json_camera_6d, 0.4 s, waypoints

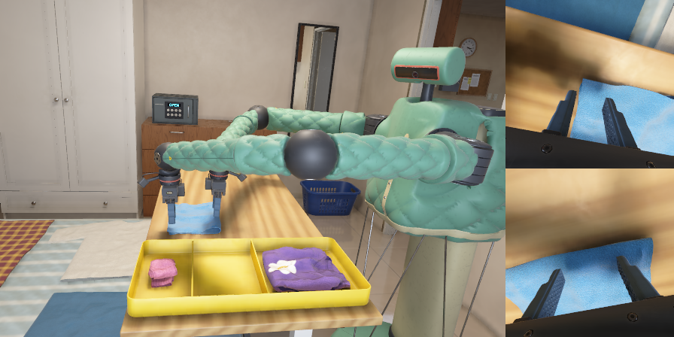R -133 146 1243, -11 96 27, 15 28 -95, 70. L -266 161 1139, -1 96 28, -18 -28 94, 36. Base. Camera 546, 7 -96 -28
{"right": {"position": [-0.133, 0.146, 1.243], "rotation": [0.983, 0.060, 0.175, 0.151, 0.283, -0.947], "gripper": 0.070}, "left": {"position": [-0.266, 0.161, 1.139], "rotation": [-0.983, 0.041, -0.181, -0.185, -0.279, 0.942], "gripper": 0.036}, "base": [0.000, 0.000, 0.000]}

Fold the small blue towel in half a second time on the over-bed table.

{"right": {"position": [-0.126, 0.175, 1.234], "rotation": [0.982, 0.066, 0.176, 0.151, 0.283, -0.947], "gripper": 0.070}, "left": {"position": [-0.266, 0.161, 1.139], "rotation": [-0.983, 0.041, -0.181, -0.185, -0.278, 0.943], "gripper": 0.036}, "base": [0.000, 0.000, 0.000]}
